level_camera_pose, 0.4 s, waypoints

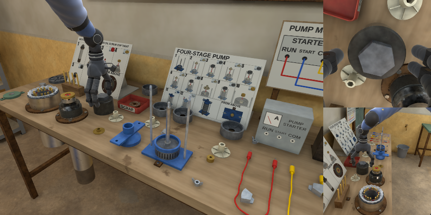R -272 412 860, 1 100 -1, -29 -1 -96, 108, tips 0 -66 177, 15 64 178, -15 64 178. Camera 486, 1 48 88, 100 -2 0
R432603465501600499471499404108t500500500i500500500m500500500

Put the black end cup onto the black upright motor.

R432607465501600499471499404108i500501500
